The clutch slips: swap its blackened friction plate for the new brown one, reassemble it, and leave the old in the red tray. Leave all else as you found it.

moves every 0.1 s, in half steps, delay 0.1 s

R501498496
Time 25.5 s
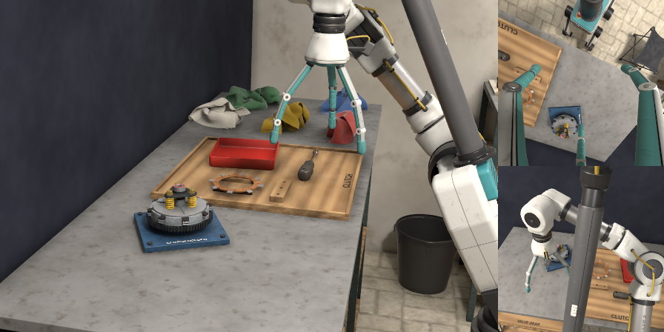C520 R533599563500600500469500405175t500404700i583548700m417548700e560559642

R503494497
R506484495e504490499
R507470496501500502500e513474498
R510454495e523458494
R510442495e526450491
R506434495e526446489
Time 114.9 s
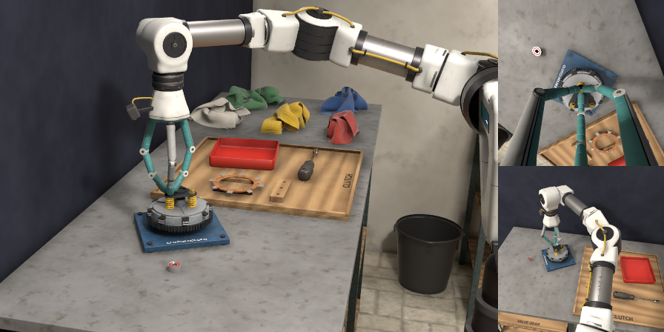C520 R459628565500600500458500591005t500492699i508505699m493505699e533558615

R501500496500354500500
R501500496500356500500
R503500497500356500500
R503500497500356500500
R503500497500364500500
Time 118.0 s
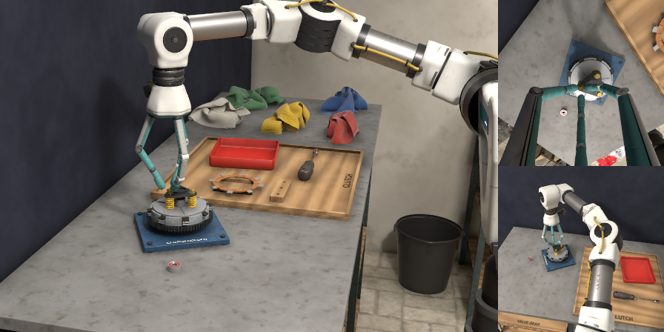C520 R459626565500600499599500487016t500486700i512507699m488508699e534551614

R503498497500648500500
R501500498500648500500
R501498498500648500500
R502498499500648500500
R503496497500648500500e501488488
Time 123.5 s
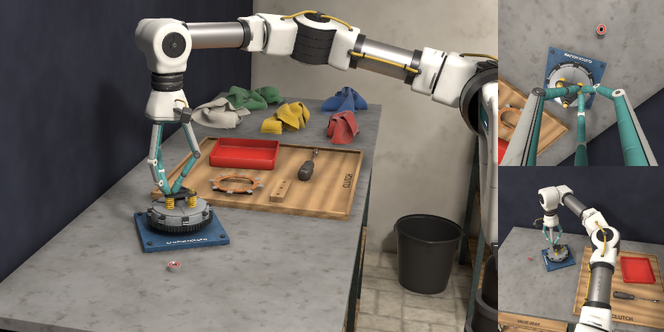C520 R459628564500600499402500479004t500491699i505503699m491506699e532560616

hold
hold
hold
R503496505t500509497i493496497m509489495
R503492505500506500500t500503499i498499499m503496499
R501486504500542500500t500499500i501500500m499500500
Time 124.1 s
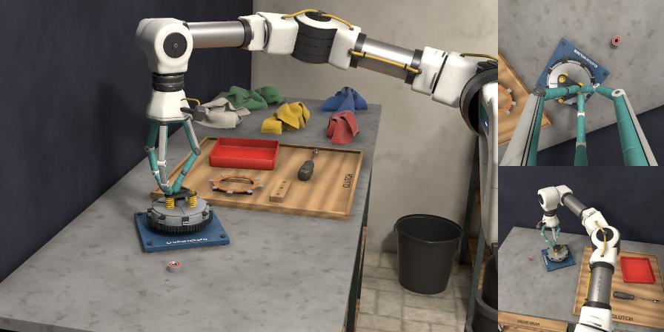C520 R459628564500600500406500465005t500491699i506503699m491506699e533559616

R501480502500582500500t500499500i501501500m499500500
R502482501500614500500t500498500i500501500m498500500
R502490499500626500500t500497500i501502500m497501500
R503496497500628500500i505503500m498501500
R501498496500628500500t500498500
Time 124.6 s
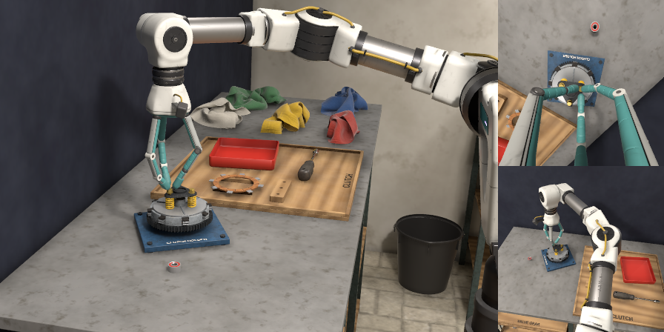C520 R459626565500600500405500530011t500487699i508504699m488507700e533557616

R503498497500626500500i503502500
R503498497500626500500
R502498499500626500500e498492493
R501498498500628500500
R501506496500628500500
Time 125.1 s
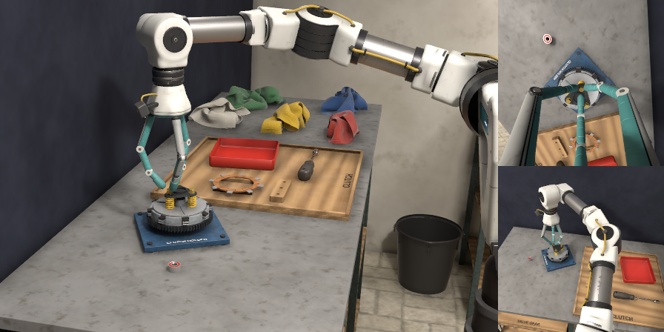C520 R459626565500600500468500595015t500486699i512507699m488507699e533556615

R503514497500620500500
R502514499500586500500
hold
hold
hold
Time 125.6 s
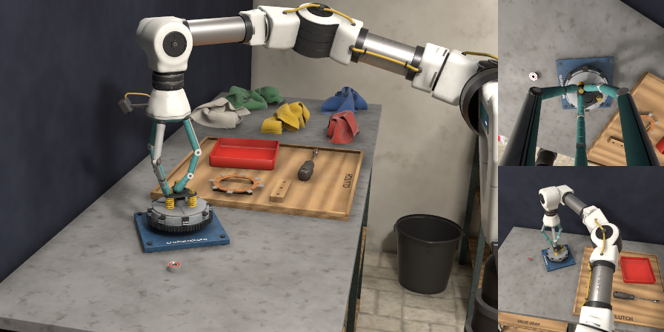C520 R459628565500600500533500594015t500486699i512507699m488507699e533556615

hold
R503498497500470500500
R503498497500440500500
R503498497500418500500
R501498498502418501500
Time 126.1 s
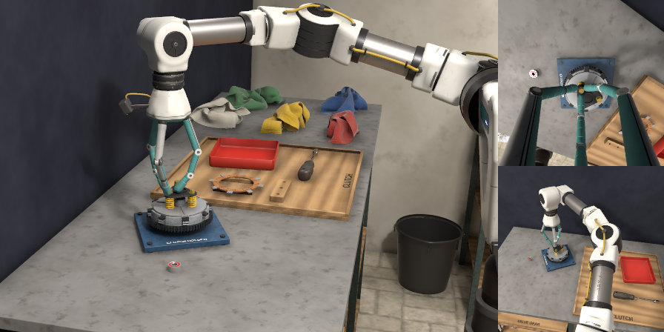C520 R459628564500600499513501599015t500486699i512507699m488507699e533556615

R501498498502440501500
hold
R502498499500490500500
hold
hold
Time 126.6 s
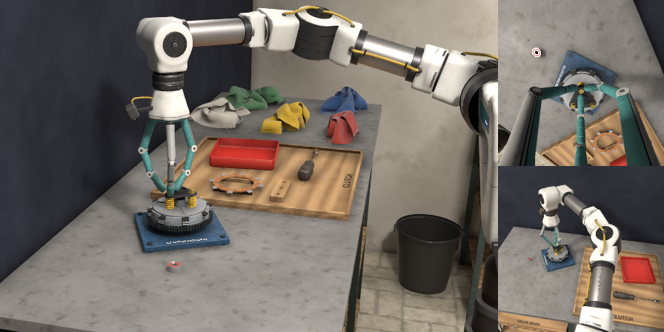C520 R459628565500600500481500598015t500486699i512507699m488507699e533557615

R503500497t500502500i498499500m502499500
Rt500504500i496498500m504497500
Rt500504500
R501502498500492500500t500504500i496498500m499500500
R501500498500452500500t500504500i501501500e497502495
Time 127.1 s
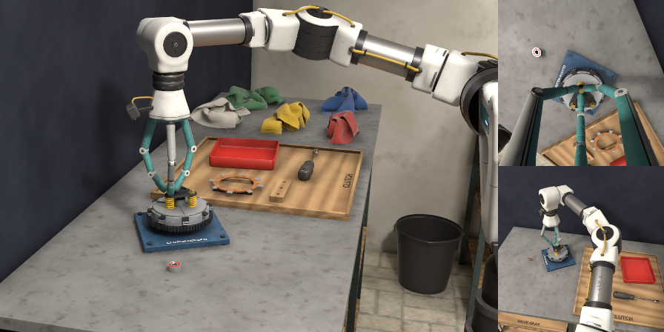C520 R459628565500600500481500598008t500490699i510505699m491505699e533557615

R503500497500406500500t500501500i498499500m502499500
R502498499500372500500t500504498i492495497m509496498
R502498499500358500500t500508496i486492494m515493495
R501498498500354500500t500507497i489493495m513496496
R501498496500354500500m512497496
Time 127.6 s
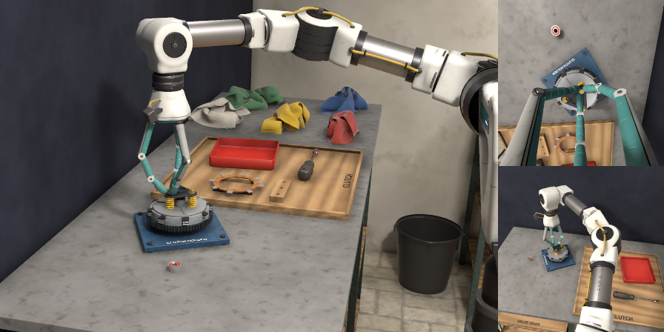C520 R459628565500600500419500558006t500491699i508505699m491503699e533559615

R501498496500354500500t500508497i489492495m514496495
R501498496500362500500t500510496i487492494m515495494
R501498496500402500500t500511496i486491494m517495493
R501498496500448500500
hold
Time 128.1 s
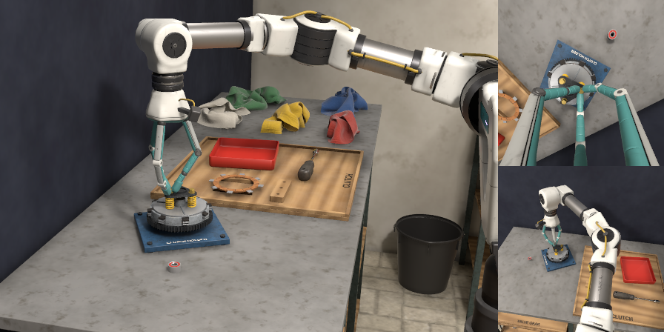C520 R459628565501600500405501469005t500492698i508505699m491503699e532560616

hold
hold
R501494496t500508498i489494496m512496496
R501490496500508500500t500503499i496498499m504499499
R501484496500548500500t500499500i501500500m499500500e502488494
R501480496499596502500i501501500m499501500
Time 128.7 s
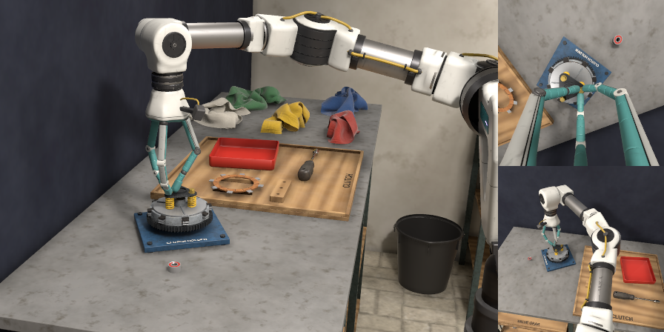C520 R459628565501600500406501467007t500491699i509505699m491504699e532560615

R503482497501632502500t500499499i502501499m499501499
R503490497500644500500t500498500i503502500m498501500
R502498499500648500500t500497500m498502500
R502498499500648500500t500497501
R502498499500648500500m499502501
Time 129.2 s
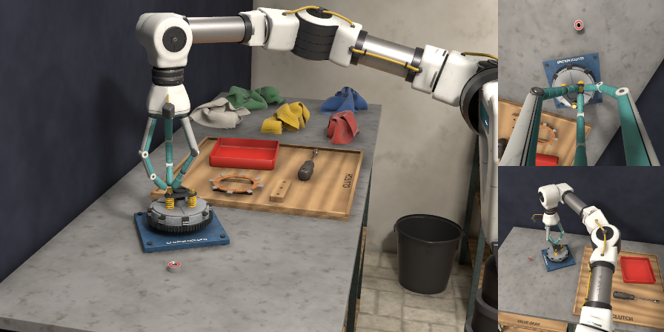C520 R459626564500600500419500559013t500488699i512506699m489506699e533557615

R502496499500648500500e503488497
R501498498500648500500t500499500
R501496496500648500500
R503498497500648500500
R502498499500648500500
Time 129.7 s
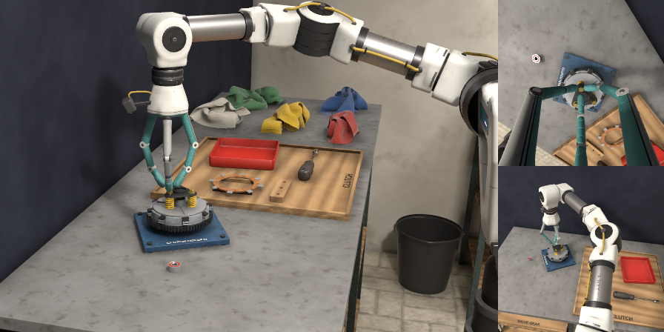C520 R459626564500600500516500599015t500486699i512506699m488507700e534554614

R502498499500648500500
R503498497500650500500
R503498497500650500500
R503498497500648500500e498488491
R502498499500648500500
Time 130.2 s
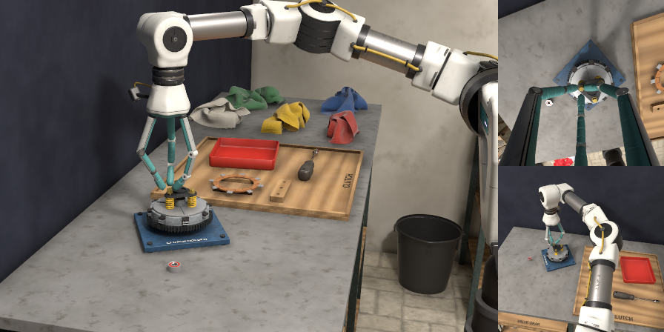C520 R459626564500600499595500530015t500486699i512506699m488507700e534552614

R501496498502648501500
R502498499500648500500
R501498498501648498500
R502498499500648500500
R502496499500648500500
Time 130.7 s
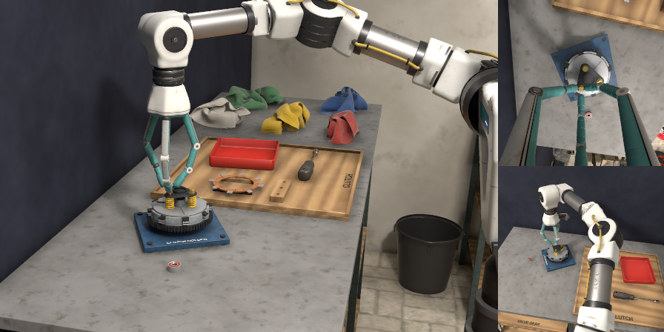C520 R459626565500600500571500429015t500486699i512506699m488507700e535549613

R503498497500648500500e503484488
R503498497500648500500
R501498496500650500500
R501496496500642500500
R502500499500612500500
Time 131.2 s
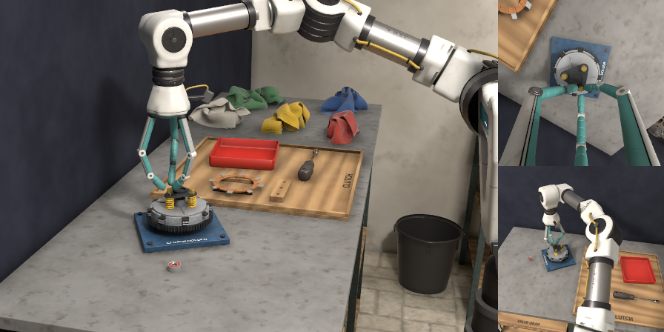C520 R459626564500600500469500405015t500486699i512506699m488507700e536545611

R502502499500576500500
R502504499500550500500
R501504496500540500500
R503504497500538500500
R502506499500538500500
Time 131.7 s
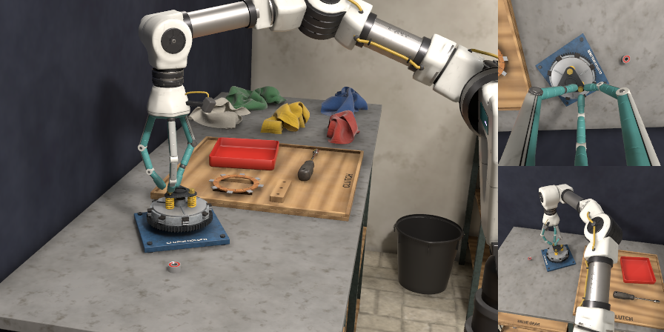C520 R459627564500600500425500434015t500486699i512506699m488507700e536544610

R503506497500536500500e500490485
R503506497500534500500e510462465
R501502496e507462460
R501496498500512500500e507476475
R500498500500504500500
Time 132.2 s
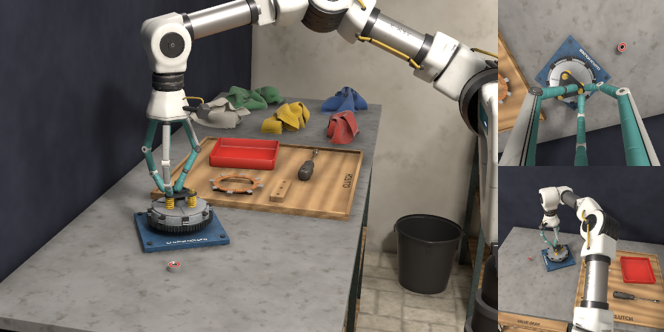C520 R459628564500600500412500453015t500486699i512506699m488507700e538538605

hold
R502498499
R503496497500490500500
R503498497500456500500e490530520
R502498499500420500500e485546531
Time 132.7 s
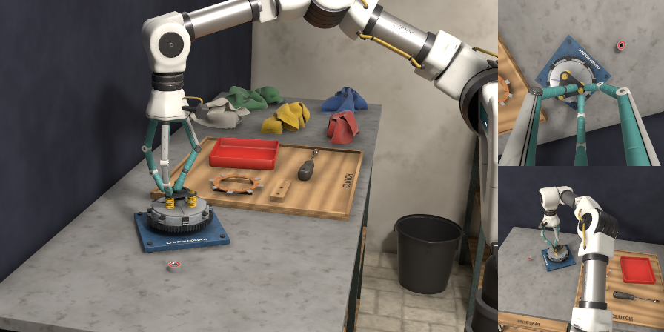C520 R459628564501600500413500451015t500486699i512506699m488507700e538538605

R502498499500396500500
R502498501500396500500e486546525
R501496498499426502500
hold
R502498499502488501500
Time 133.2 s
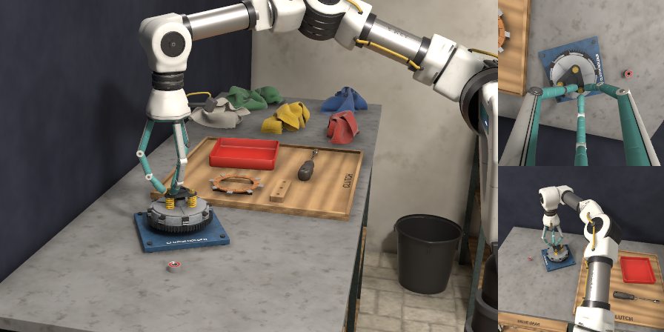C520 R459628565500600500460500409015t500486699i512506699m488507700e536546611

R503498497
hold
Rt500502500i498499500m504498499
R502500499t500504500i496498500m505497499
R503502497m505497500
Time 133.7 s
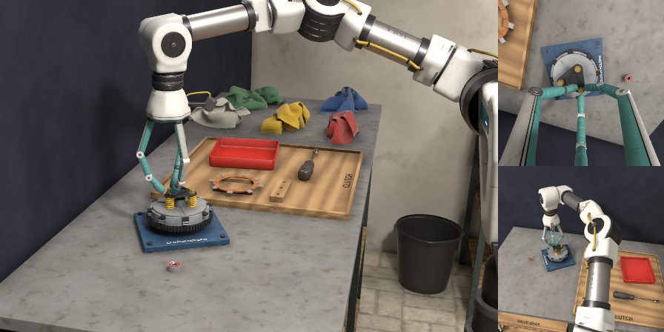C520 R459628565500600500462501408010t500488699i510506699m491506699e536546611

Rt500504500i496498500m504497500
R503500497500490500500t500499500i496498500m499500500
R503500497500446500500t500502499i497498499m505497498
R502500499500400500500t500507497i491495496m511494495
R501500498500368500500t500511496i489494494m515492493
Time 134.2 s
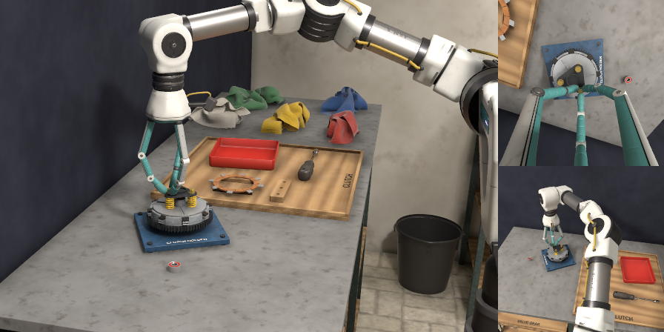C520 R459628564500600500477500403007t500489699i507504699m491505700e535547611

R501498498500356500500t500508498i492495496m513494495
R501498498500354500500t500508498i490493496m514494495
R503498497500352500500t500510497i488492495m514493495
R501498496500352500500t500511496i486491494m516492494
R501498496500352500500
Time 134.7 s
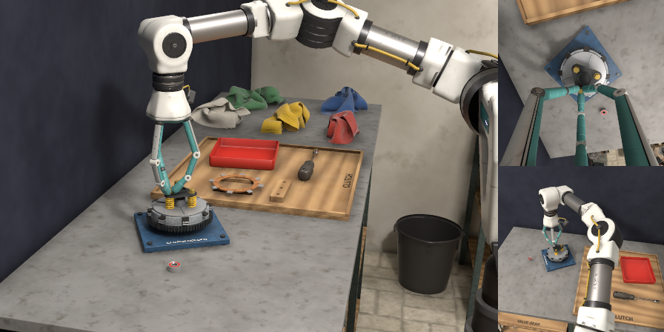C520 R459628565500600500581500441005t500490699i508504699m493504699e534551613

R501498496500352500500
R501498496500352500500m514491494e498514501
R503498497500352500500
R501498496500352500500
R501498496500354500500
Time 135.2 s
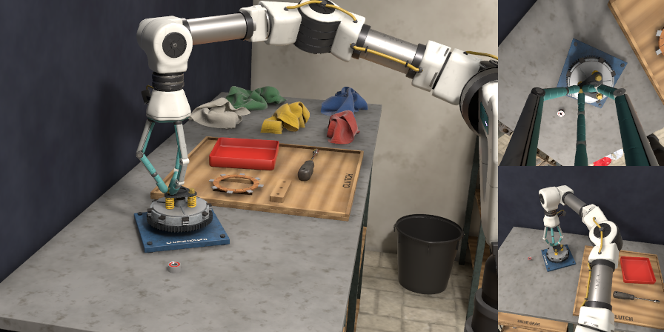C520 R459628565500600500589500545005t500491698i508504699m493505699e534553614

R501498496499354502500
R503498497499352502500
R503498497500352500500
R501500496500352500500
R502500494500352500500e495512496
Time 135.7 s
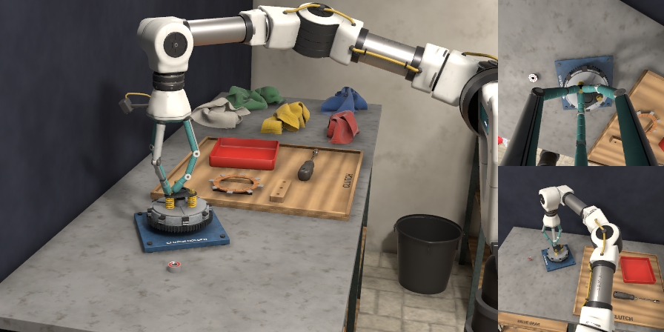C520 R459628565500600500512500599005t500491698i508504699m493505699e533557615

R503498497500352500500
R503498497500352500500
R503498497500352500500
R503498497500352500500
R503498497500352500500
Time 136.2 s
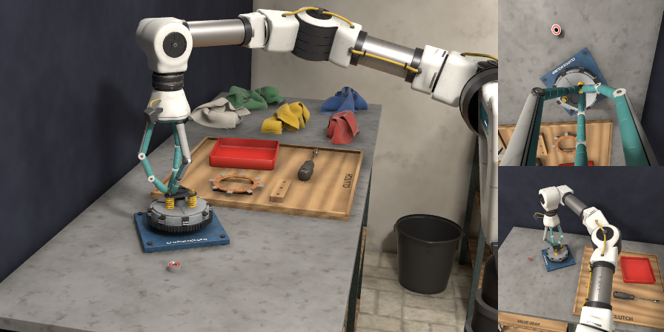C520 R459628565500600500412500547005t500491698i508504699m493505699e533558616

R503500497500364500500
R503498497500406500500
R503498497500452500500
hold
hold
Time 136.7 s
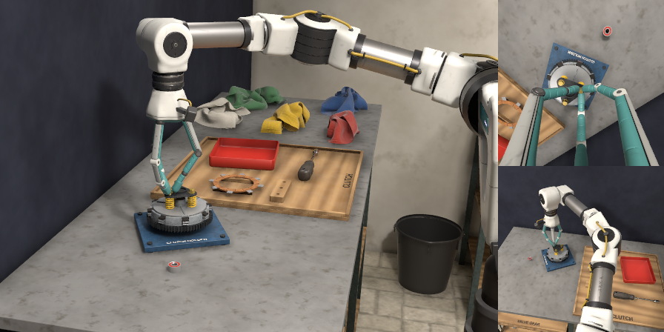C520 R459628565500600500401500485005t500491698i508504699m493505699e532560616

hold
R503498497500484500500t500507498i490494496m511493496
R503498497500470500500t500502499i497498499m503498499
R503498497500464500500t500499500i501500500m499500500
R503494497500480500500t500499500i501501500m499501500
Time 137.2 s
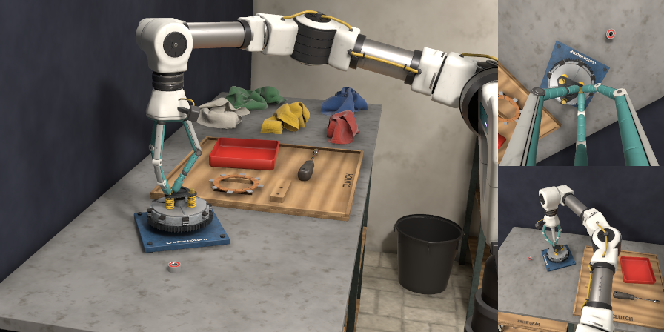C520 R459628564500600500403500474006t500490699i508505699m492506700e532560616

R501490498500534500500t500498500i502501500m499501500e500492494
R501486498502590501500t500498500i502501500
R501482498502632501500m499500499
R503480497500646500500i502501500m498501499
R502484499500650500500
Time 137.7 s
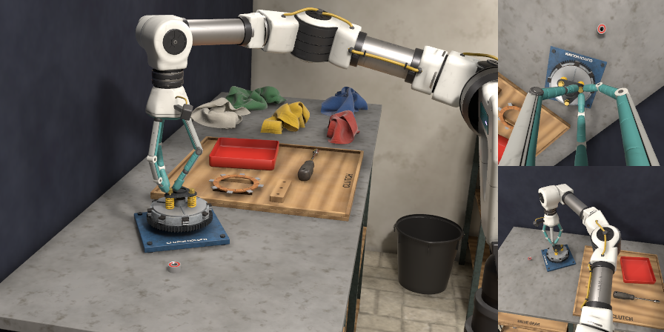C520 R459626564500600500402500520012t500487699i511506699m490507699e533557615

R502486499500652500500t500499500
R504490499500652500500m499500500
R509494498500652500500t500499500e507486504
R516498503500652500500t500499500
R522498504500652500500t500499501i501501500
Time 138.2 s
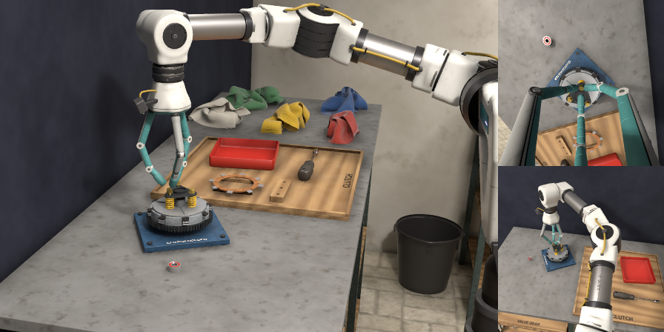C520 R460624565500600500476500597015t500486699i512507699m488507699e534554616

R526498503500652500500
R529496506500652500500
R532498505500652500500e516476523
R532498505500652500500
R532498505500652500500
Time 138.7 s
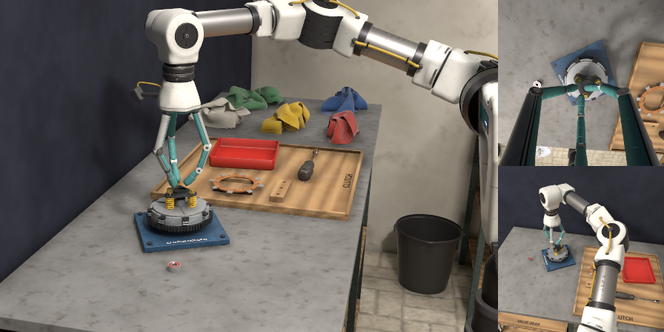C520 R465624566500600500577500564016t500485700i513508699m488507699e537549621

R528498504500650500500
R520498504500650500500
R514498502501652498500
R509498498501652498500e509476492
R505498497500652500500
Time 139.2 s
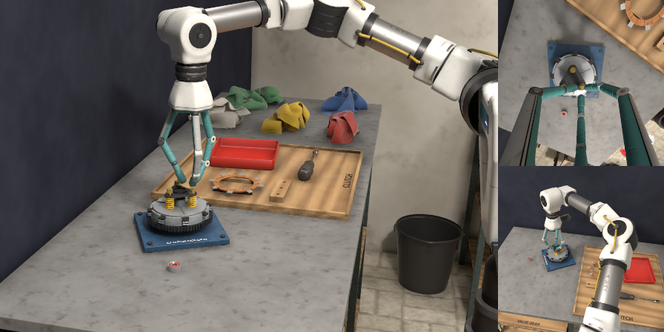C520 R470624568500600500591500458016t500485700i513508699m488507699e540544623

R503502497500652500500
R502508499500652500500
R502518499500652500500
R501520498500642500500
R501516496500600500500
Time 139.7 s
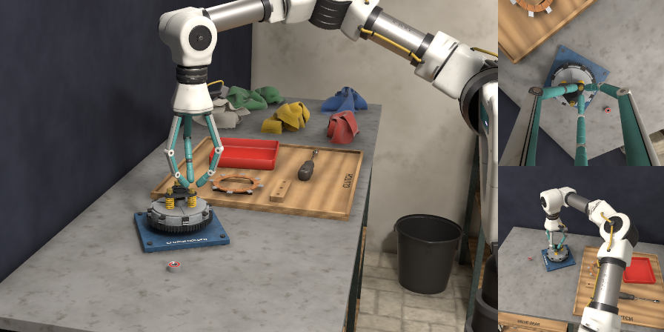C520 R470626568500600500502500400016t500485700i513508699m488507699e541540620

R501506496500554500500
hold
hold
hold
R502498499t500503500i498499500m501499500
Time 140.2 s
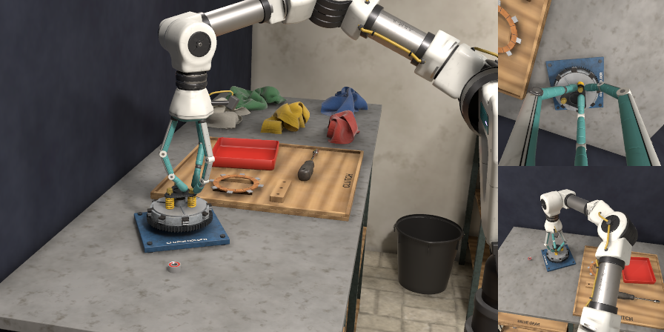C520 R470628567500600500468500405016t500485700i513508699m488507699e541539619

R502500499t500505500i496498500m503498500
Rt500505500i496498500
R501500498500492500500t500505500i496498500m503498500
R501500498500452500500t500501499i496497500m503498500e495512503
R501500496500408500500t500500499i496497500m504498500
R501500496500374500500t500505499i497498499m502499499
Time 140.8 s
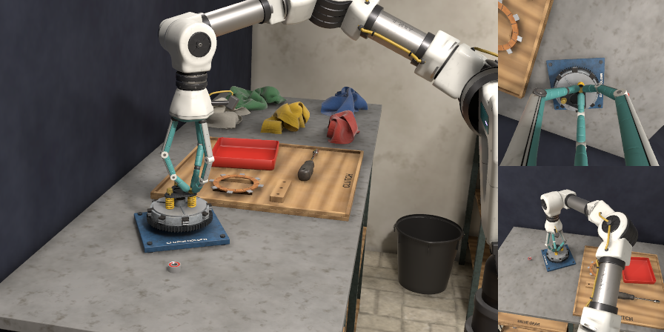C520 R470628568500600500491500400007t500489699i507505700m491504700e541540620

R501500498500362500500t500510497i493495496m508497496
R501500498500358500500t500515495i487491493m514494494
R501500496500356500500t500509497i493494496m507497497e493526510
R503502497500356500500i494495497m506497498
R503502497500358500500t500506498i492495497m507496498
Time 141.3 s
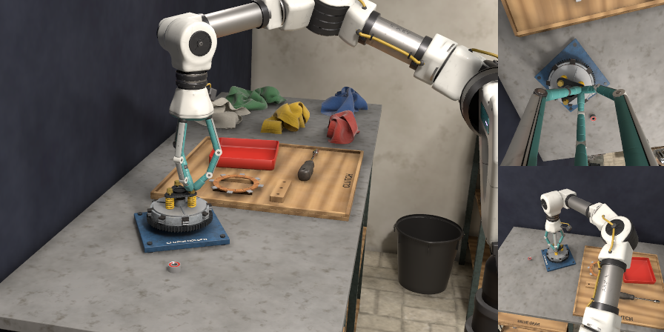C520 R470628568500600500575500433000t500495698i505504698m494503698e540545623

R501502496500358500500t500507497i491494496m508495497
R501502496500358500500t500508497i490493495m510495496
R501504496500356500500t500510497i488492495m511494496e492522506
R501504496500356500500m512493495
R503504497500356500500
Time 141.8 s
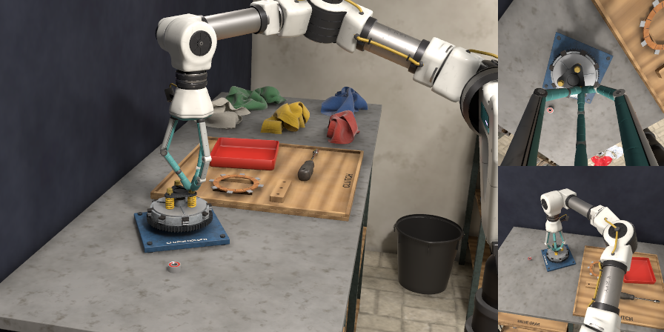C520 R470628568500600500595500532000t500495698i505504698m495504698e539550624

R503504497500358500500
R503504497500358500500
R503504497500358500500
R503504497500356500500e496518505
R503504497500356500500
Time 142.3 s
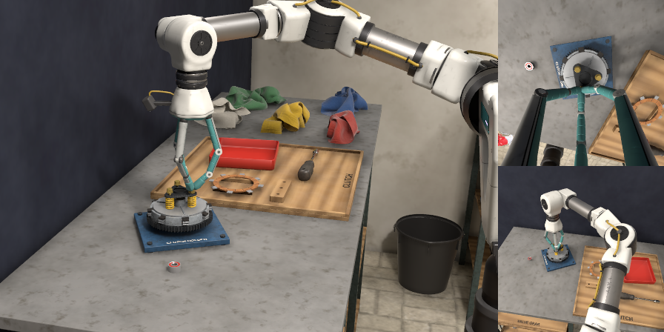C520 R470628568500600500519500598000t500495698i505504698m495504698e538554626

R501504496500356500500
R501504496500358500500
R501504496500358500500
R501504496500358500500
R501504496500356500500e496516501
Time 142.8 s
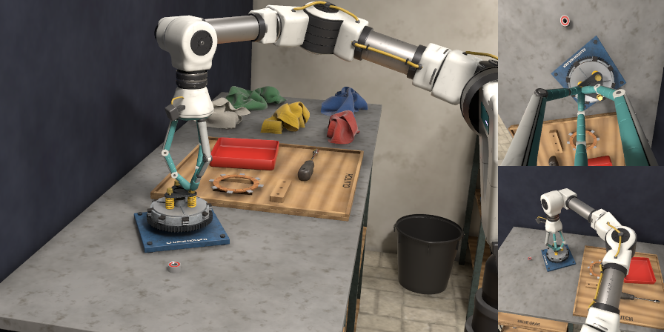C520 R470628568500600500423500564000t500495698i505504698m494504698e537557626

R501504496500356500500
R501504496502356501500
R501504496502364501500
R501504496502404501500
R501504496501450498500
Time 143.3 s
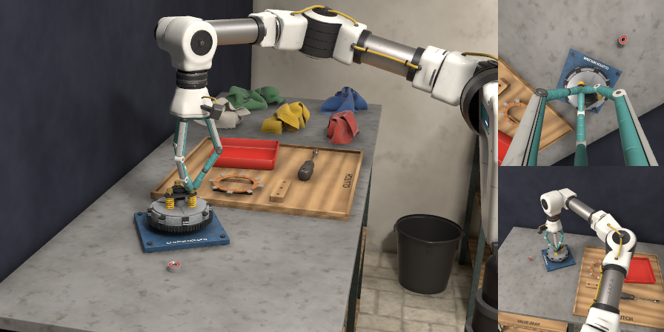C520 R470628568500600500406500467000t500495698i505504698m494503698e537559627

hold
hold
hold
R503500497t500509496m512493495
R503498497500508500500t500505498i492494496m507496497
R503494497500548500500t500497500i501499499m499500500
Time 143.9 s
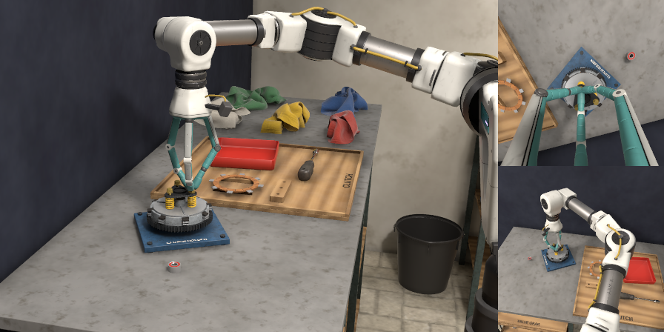C520 R470628568501600500411501455000t500495698i505504698m494503698e536559626

R503492497500594500500t500491501i507503501m494503501e502488499
R503490497500628500500t500491501m493504501e504484499
R501492496502640501500e504482495
R503498497502642501500m498501501
R501498496500644500500
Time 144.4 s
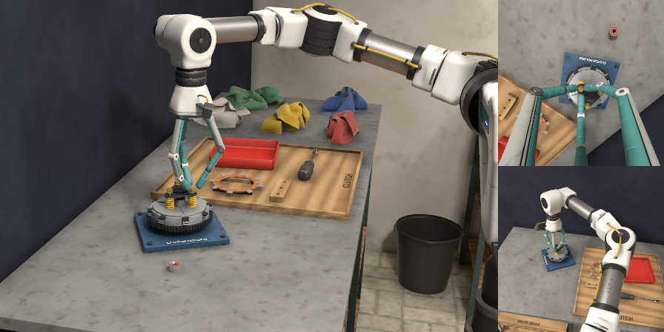C520 R470627568501600500404501527015t500486699i512507699m488507699e537556626

R503498497499644502500i501500500
R502498499499644502500
R502498499500644500500
R501498498500644500500e500488494
R501498498500644500500
